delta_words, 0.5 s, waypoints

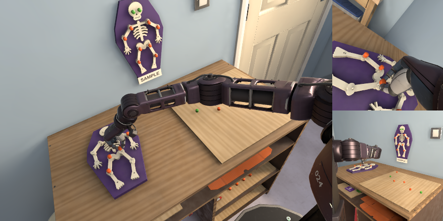R -260 579 427, 0 100 0, -99 0 -14, 5, tips 12 25 104, 13 48 106, 5 37 60, -9 34 53, -18 33 47. Base. Camera 640, -9 69 72, 99 13 0

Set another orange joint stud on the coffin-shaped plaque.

R right 2 down 11 tipaway 1 close 5t500503499i500497499m500500500r500500500l500500501 B500500500
